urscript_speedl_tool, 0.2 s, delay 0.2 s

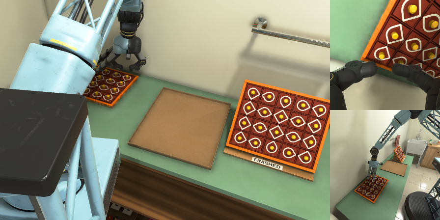R -144 704 1110, -10 99 13, -99 -9 -8, 24, tips 0 -25 158, 30 119 162, 0 22 160, -30 122 160. Camera 772, 2 64 77, 100 -4 0

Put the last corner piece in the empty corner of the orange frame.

speedl(in_tool([0.180, 0.053, -0.192, 0.00, 0.00, 0.00]), a=5)
rq_move(171)
set_thumb([0.000, -0.004, -0.004])
set_index([0.000, -0.012, 0.006])
set_middle([0.000, 0.007, 0.005])
set_ring([0.000, -0.005, 0.004])
